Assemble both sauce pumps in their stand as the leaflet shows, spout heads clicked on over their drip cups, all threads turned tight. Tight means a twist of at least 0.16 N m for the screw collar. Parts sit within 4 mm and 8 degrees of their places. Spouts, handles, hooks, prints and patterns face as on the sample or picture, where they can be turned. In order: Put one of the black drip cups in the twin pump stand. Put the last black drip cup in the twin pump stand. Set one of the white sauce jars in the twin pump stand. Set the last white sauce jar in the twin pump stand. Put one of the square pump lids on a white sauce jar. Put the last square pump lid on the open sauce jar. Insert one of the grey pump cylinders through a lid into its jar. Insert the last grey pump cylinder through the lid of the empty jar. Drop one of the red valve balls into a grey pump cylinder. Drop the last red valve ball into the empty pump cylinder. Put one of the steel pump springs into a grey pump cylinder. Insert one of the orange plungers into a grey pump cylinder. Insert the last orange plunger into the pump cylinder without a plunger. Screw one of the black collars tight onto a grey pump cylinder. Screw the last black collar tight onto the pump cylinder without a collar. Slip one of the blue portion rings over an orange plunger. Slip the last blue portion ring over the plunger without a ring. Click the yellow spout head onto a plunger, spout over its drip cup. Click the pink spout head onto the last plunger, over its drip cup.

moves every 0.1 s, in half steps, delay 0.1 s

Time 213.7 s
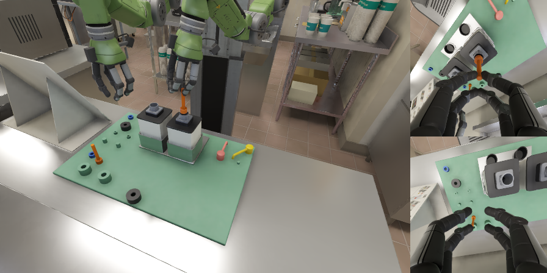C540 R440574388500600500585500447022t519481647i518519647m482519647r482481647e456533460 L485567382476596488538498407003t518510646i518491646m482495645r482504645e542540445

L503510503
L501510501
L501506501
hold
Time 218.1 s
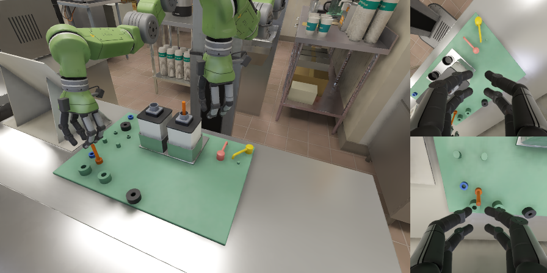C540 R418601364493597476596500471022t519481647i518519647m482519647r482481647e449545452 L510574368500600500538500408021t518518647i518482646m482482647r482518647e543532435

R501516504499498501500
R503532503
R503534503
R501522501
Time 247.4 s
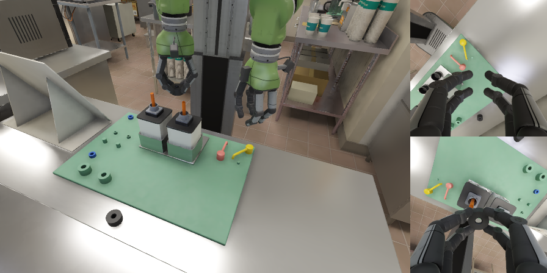C540 R487568384499600501401499488016t519484645i518516645m482515645r482485645e472528456 L534574361500600500538500408021t518518647i518482646m482482647r482518647e551531434

R507520498t499512495i501484493m501484493r501515494
R500510500t499509496i501487495m501488495r501511496
Ri501487495m501487495r501511496
Ri501487495m501487495r501512495
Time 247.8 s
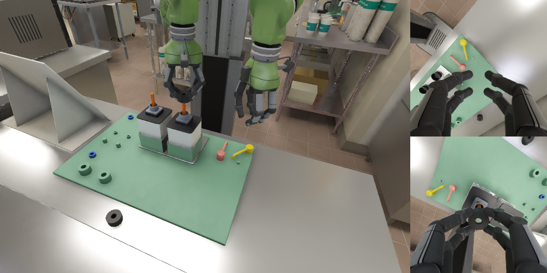C540 R489572383500600500401500487016t519483645i518516645m482516645r482485645e472530456 L534574362500600500538500408021t518518647i518482646m482482647r482518647e551531434

Ri501487495m501487495r501512495
hold
R499500504
R497504503500498500500
R496508501
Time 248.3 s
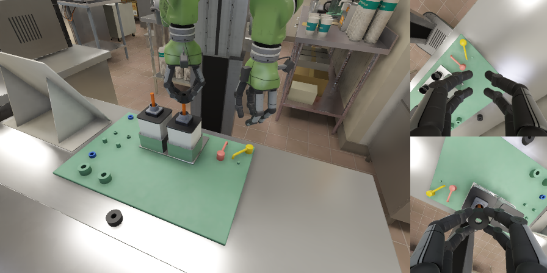C540 R489572383500600500401500487017t518483645i518516645m482516645r482484645e472530456 L534574361500600500538500408021t518518647i518482646m482482647r482518647e551531434

R496518501i501488495m501487495r501512495e499504501
R499526501e499506504
R500536503e499512504
R500540503e499520504
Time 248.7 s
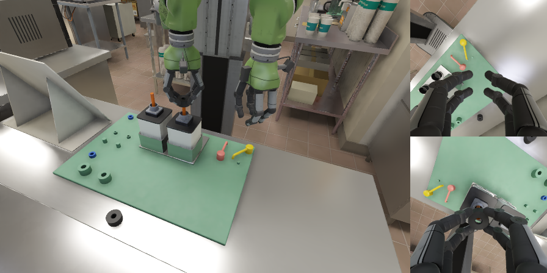C540 R489576383500600500401500486017t518483645i518516645m482516645r482485645e472532457 L534574362500600500538500408021t518518647i518482646m482482647r482518647e551531434

R500536503i501487495m501487495r501512495
R500522503i501487495m501487495r501512495
R499510501i501487495m501487495r501512495
Ri501487495m501487495r501512495
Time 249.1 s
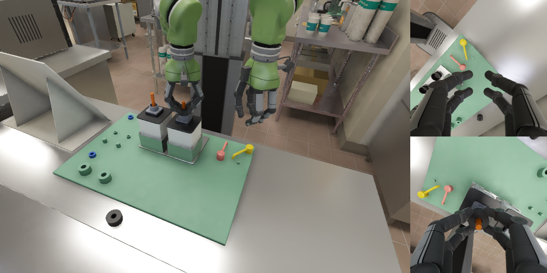C540 R489583383500600500401500486017t518483645i518516645m482516645r482485645e472535457 L534574361500600500538500408021t518518647i518482646m482482647r482518647e551532434

Ri501487495m501487495r501512495
Ri501487495m501487495r501512495
Ri501487495m501487495r501512495
R500500503i501487495m501487495r501512495
R500504503i501487495m501487495r501512495
R500506503i501487495m501487495r501512495
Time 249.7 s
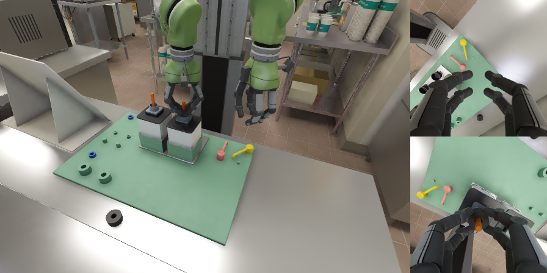C540 R489584383500600500401500486017t518483645i518516645m482516645r482485645e472535457 L534574361500600500538500408021t518518647i518482646m482482647r482518647e551532434

R500506503i501487495m501487495r501512495
R500504503i501488495m501487495r501512495
Rt499511496i501486495m501486494r501513495
Rt499513495i501483494m501483493r501516494
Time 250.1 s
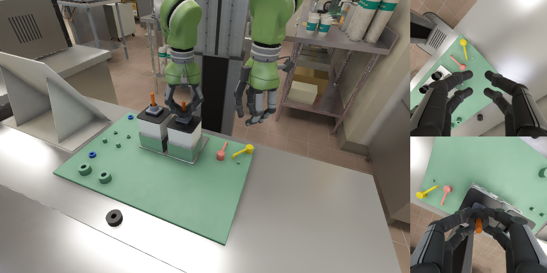C540 R489585383500600500401500486017t518483645i518516645m482516645r482485645e472536457 L534574362500600500538500408021t518518647i518482646m482482647r482518647e551532434

Rt499514494i501481492m501481492r501518493
R500502503500504500500t499515493i501480491m501480491r501519492
R500502503500524500500t499514494i501481492m501481492r501517493
R500504503500548500500i501481492m501481492r501516493
R499504501500578500500t499513495i502482492m502482492r502516493
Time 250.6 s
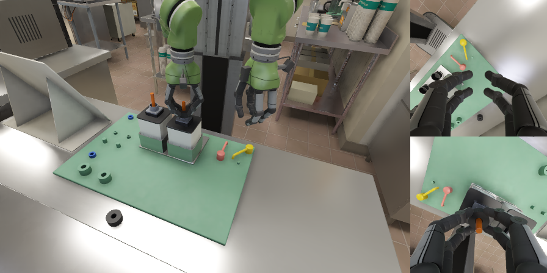C540 R489585383500600500400500493016t518484645i518516645m482515645r482486645e472536457 L534574362500600500538500408021t518518647i518482646m482482647r482518647e551532434

R499504504500600500500i502482493m502482493r502516494
R499504504500610500500i502482493m502482493r502515494
R500504503500614500500t499513495i502482493m502483493r502515494
R499504501500614500500i502482493m502483493r502515494
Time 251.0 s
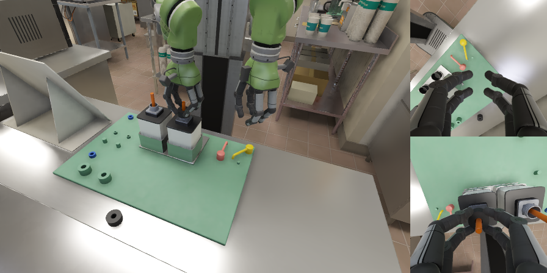C540 R489585383500600500423500564016t518484645i518516645m482515645r482485645e472540457 L534574362500600500538500408021t518518647i518482646m482482647r482518647e551532434

R499504504500614500500i502482493m502483493r502515494
R499504504500612500500i502482493m502483493r502515494
R500504503500612500500i502483493m502483493r502515494
R500504503500614500500i502483493m502483493r502515494
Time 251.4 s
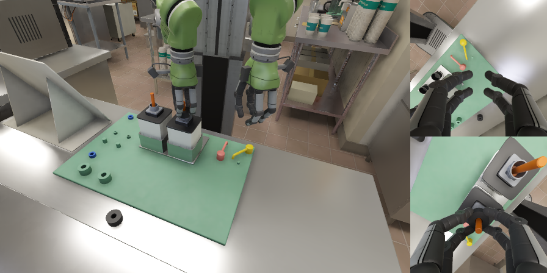C540 R489585383500600499494501600016t518484645i518516645m482515645r482485645e472544456 L534574362500600500538500408021t518518647i518482646m482482647r482518647e551532434

R499504504501614499500i502483493m502483493r502515494
R499504504501612499500i502483493m502483493r502515494
R500504503500612500500i502483493m502483493r502515494
R500504503500614500500i502483493m502483493r502515494e500506497
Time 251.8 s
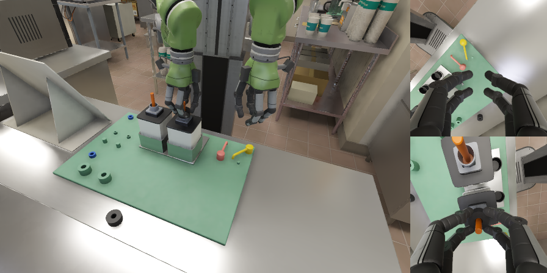C540 R489585383500600499569501572016t518484645i518516645m482515645r482485645e472547455 L534574362500600500538500408021t518518647i518482646m482482647r482518647e551532434

R499504504501614499500i502483493m502483493r502515494
R499504504501614499500i502483493m502483493r502515494e500502497
R500504503500612500500i502483493m502483493r502515494
R501504504500612500500i502483493m502483493r502515494e501504499
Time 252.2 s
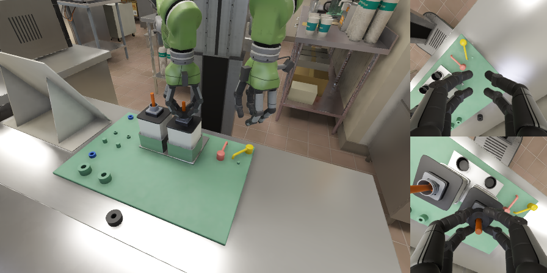C540 R489585383500600499600500499016t518484645i518516645m482515645r482485645e472547455 L534574362500600500538500408021t518518647i518482646m482482647r482518647e551531434

R501504504501612499500i502483493m502483493r502515494e501500499
R500504503501614499500i502483493m502483493r502515494e500498500
R500504503500614500500i502483493m502483493r502515494
R500504503500612500500i502483493m502483493r502515494
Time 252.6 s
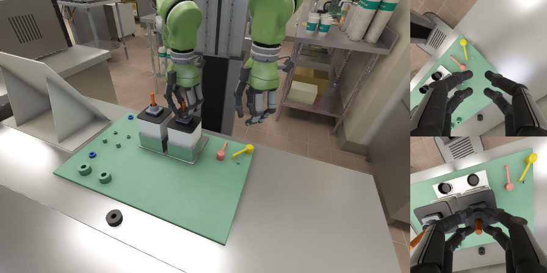C540 R489585383500600500567500426016t518484645i518516645m482515645r482485645e472547454 L534574362500600500538500408021t518518647i518482646m482482647r482518647e551531434

R500504503499614499500i502483493m502483493r502515494
R500502503499614499500i502483493m502483493r502515494
R500504503501614499500i502483493m502483493r502515494
R500504503501612499500i502483493m502483493r502515494
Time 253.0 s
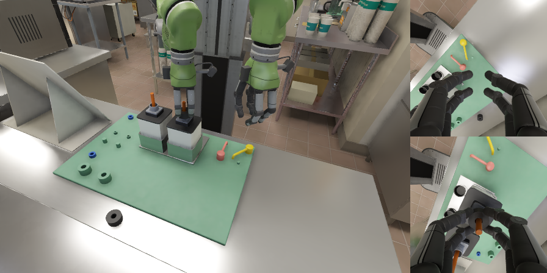C540 R489585383500600499492499400016t518484645i518516645m482515645r482485645e472550454 L534574362500600500538500408021t518518647i518482646m482482647r482518647e551531434

R500504503500608500500i502483493m502483493r502515494
R500502503500592500500i502483493m502483493r502515494
R499502504500568500500i502483493m502483493r502515494
R499502504500538500500i502483493m502483493r502515494
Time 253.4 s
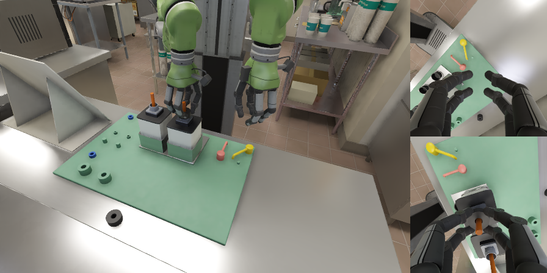C540 R489585383500600500429500430016t518484645i518516645m482515645r482485645e473551453 L534574362500600500538500408021t518518647i518482646m482482647r482518647e551531434

R500502503500514500500i502483493m502483493r502515494
Rt499513494i502483493m502483493r502515494
Ri502483493m502483493r502515494
Rt499510496i502487495m502487495r502511496
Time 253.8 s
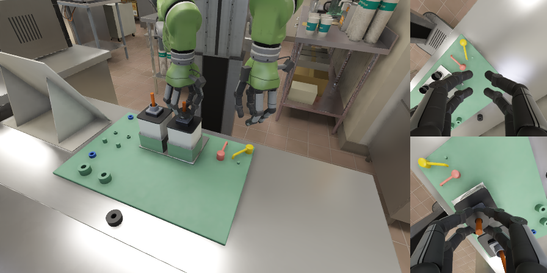C540 R489585383500600500421500438016t518484645i518516645m482515645r482485645e473551453 L534574362500600500538500408021t518518647i518482646m482482647r482518647e551531434

Rt500503499i501495499m501496499r501504499
Rt500499500i500501500m500501500r500499500
R499502504500498500500t500499500i500501500m500501500r500499500
Rt500498500i500502500m500501500r500499500
R500502503500498500500t500498500i500502500m500502500r500498500
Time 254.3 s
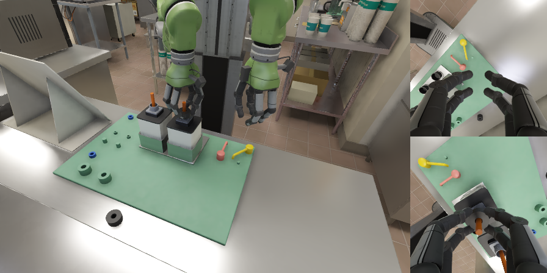C540 R489585383500600499422500438020t519482645i518518645m482517645r482484645e473551453 L534574362500600500538500408021t518518647i518482646m482482647r482518647e551531434

R500502503500494500500t500496500i500504500m500504500r500496500
R499502504500478500500i500504500m500504500r500496500
R499500504500458500500t500498500i500504500m500503500r500496500
R499498501500430500500i500502500r500498500
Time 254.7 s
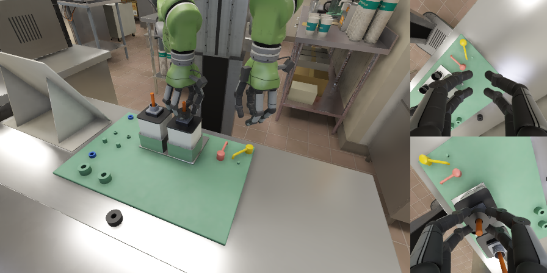C540 R489586383500600500430500429027t519478645i518521645m482521645r482480645e472551454 L534574361500600500538500408021t518518647i518482646m482482647r482518647e551531434

R500498503500406500500t500499501i500502501m500502501r500497501
R499498504500396500500t500498501m500503501r500497501
R500498503500394500500t500498501i500502501r500497501
R499498501500394500500r500498501
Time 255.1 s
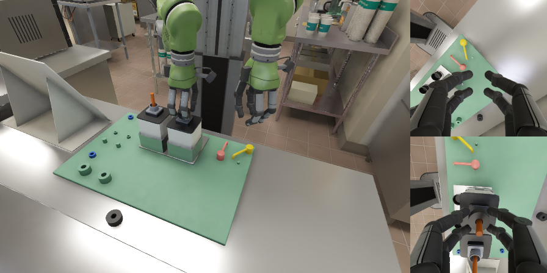C540 R489586383500600500490500401031t519476646i518524646m482523646r482477646e472549454 L534574361500600500538500408021t518518647i518482646m482482647r482518647e551531435

R499498501500394500500t500499500
R499498504500394500500
R500498503500394500500m500501500
R500498503500392500500
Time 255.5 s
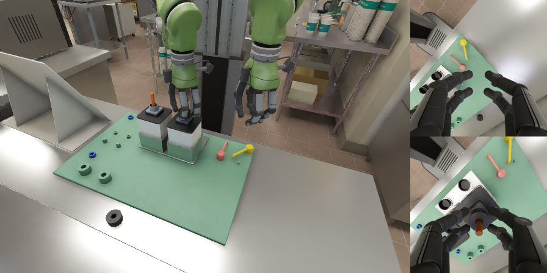C540 R489586383500600500563500422033t519475646i518525646m482524646r482475646e472547455 L534574361500600500538500408021t518518647i518482646m482482647r482518647e551531434

R499498501500394500500
R499498501499394501500
R500498503499394501500
R500498503500394500500
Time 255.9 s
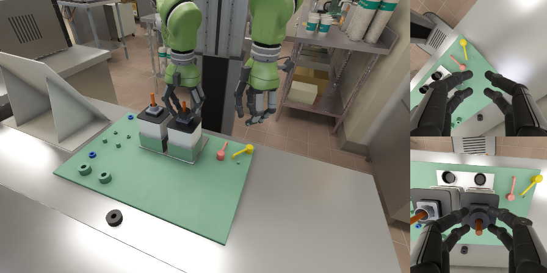C540 R489586383500600500599500489033t519475646i518525646m482525646r482475647e472544456 L534574361500600500538500408021t518518647i518482646m482482647r482518647e551531435

R500498503500394500500
R497498503500394500500
R500498503500392500500
R500498503500394500500
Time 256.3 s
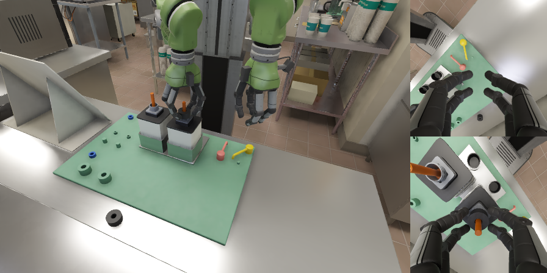C540 R489585383500600500578500563033t519475646i518525646m482525646r482475647e472541456 L534574362500600500538500408021t518518647i518482646m482482647r482518647e551531434

R500498503500394500500
R497498503500394500500
R499498501500394500500
R500498503499394501500
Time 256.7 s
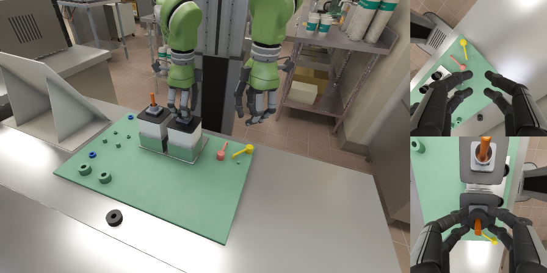C540 R489585383500600500511500599033t519475646i518525646m482525646r482475647e472538457 L534574361500600500538500408021t518518647i518482646m482482647r482518647e551531434

R500498503500394500500
R500498503500394500500
R499498501499394499500
R499498504499394499500
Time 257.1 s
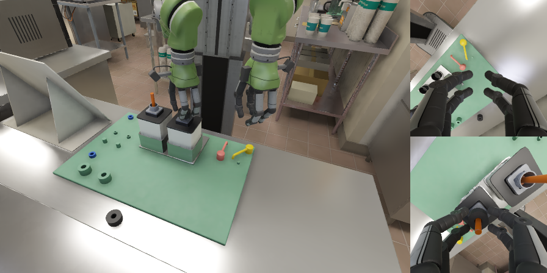C540 R489585383500600500438500578033t519475646i518525646m482525646r482475647e472535458 L534574361500600500538500408021t518518647i518482646m482482647r482518647e551531435

R500498503500394500500
R500498503499394501500
R499498501500394500500
R499498501500394500500
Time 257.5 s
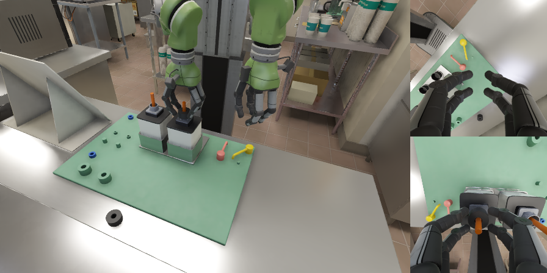C540 R489585383500600500401500512033t519475646i518525646m482525646r482475647e471532458 L534574362500600500538500408021t518518647i518482646m482482647r482518647e551531435

R499498501500398500500
R500498503500414500500
R499498504500436500500
R500498503500464500500
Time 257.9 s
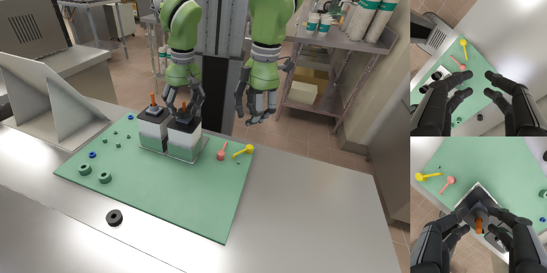C540 R489585383500600500415500447033t519475646i518525646m482525646r482475647e471529458 L534574361500600500538500408021t518518647i518482646m482482647r482518647e551531434

hold
hold
Re499466504
Re499466504
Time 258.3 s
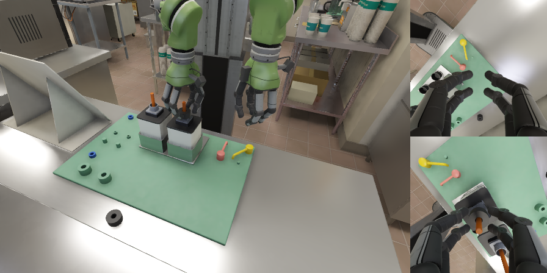C540 R489585383500600500421500438033t519475646i518525646m482525646r482475647e471528458 L534574362500600500538500408021t518518647i518482646m482482647r482518647e551531434

Re499472504
hold
hold
Rt500502500i500498500m500498500r500503500
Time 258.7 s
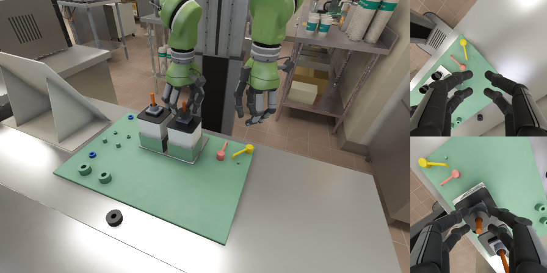C540 R489585383500600500421500438033t519475646i518525646m482525646r482475647e471525458 L534574362500600500538500408021t518518647i518482646m482482647r482518647e551531435

Rt500508500i500492500m500492500r500508500
R499500501500502500500t500501500i500498500m500498500r500502500
Rt500505499i500493498m500493498r500507498
R499498504500502500500t500503500i500497500m500497500r500503500
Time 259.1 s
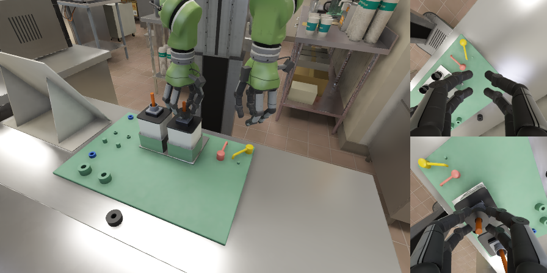C540 R489585383500600500421500439025t519479646i518520646m482520646r482480646e471525458 L534574361500600500538500408021t518518647i518482646m482482647r482518647e551531434

R499498504499506499500i500496500m500496500r500504500
R500500503499522499500t500499501i500501501m500502501r500499501
R500500503500544500500t500502499i500495499m500496499r500504499
R500500503500572500500t500506497i500490496m500491496r500509496
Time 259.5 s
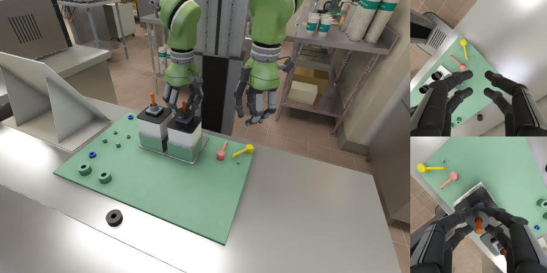C540 R489585383500600500412500453022t519481647i518519647m482519646r482482647e471526459 L534574362500600500538500408021t518518647i518482646m482482647r482518647e551531434

R500502503500594500500i500491496m500491497
R499500501500602500500t500507498i500490497m500492498r500509497
R499498501500604500500i500492498
R499500501500606500500e500512497
